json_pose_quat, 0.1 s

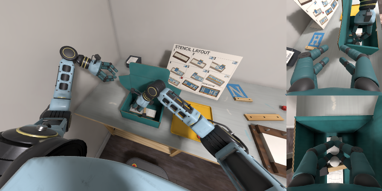R 424 173 55, -2 49 -87, 100 1 -1, 0, tips 19 -6 130, 19 7 130, -19 14 131, -19 -11 131. L 500 341 198, 35 -72 -61, -94 -27 -22, 27, tips 19 22 131, 19 -22 131, -19 -22 131, -19 22 131. Base. Camera 126 27 568, 59 20 -78, 32 -95 0
{"right": {"position": [0.424, 0.173, 0.055], "rotation": [0.183, -0.682, -0.687, -0.172], "gripper": 0.000, "thumb": [0.019, -0.006, 0.130], "index": [0.019, 0.007, 0.130], "middle": [-0.019, 0.014, 0.131], "ring": [-0.019, -0.011, 0.131]}, "left": {"position": [0.500, 0.341, 0.198], "rotation": [0.181, 0.685, -0.578, 0.405], "gripper": 0.027, "thumb": [0.019, 0.022, 0.131], "index": [0.019, -0.022, 0.131], "middle": [-0.019, -0.022, 0.131], "ring": [-0.019, 0.022, 0.131]}, "base": [0.000, 0.000, 0.000]}

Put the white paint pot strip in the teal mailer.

{"right": {"position": [0.425, 0.174, 0.043], "rotation": [0.181, -0.683, -0.685, -0.174], "thumb": [0.019, -0.005, 0.129], "index": [0.019, 0.003, 0.128], "middle": [-0.019, 0.008, 0.129], "ring": [-0.019, -0.006, 0.129]}, "left": {"position": [0.500, 0.342, 0.198], "gripper": 0.028, "thumb": [0.019, 0.021, 0.131]}}
